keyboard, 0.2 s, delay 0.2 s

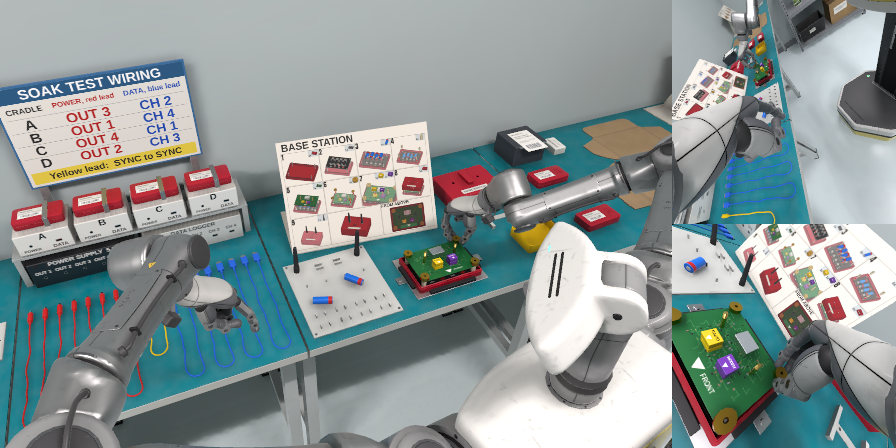R 307 944 1058, 1 100 0, -75 1 66, 15, tips 16 34 134, 26 65 136, 7 65 135, -11 46 61. L -224 767 598, -12 99 -8, -80 -14 -59, 0, tips 27 -85 102, 31 -119 131, 6 -44 70, -11 -41 63. Base. Camera 998, -1 65 76, 100 1 0

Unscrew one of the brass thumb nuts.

R> w1 q10 x14
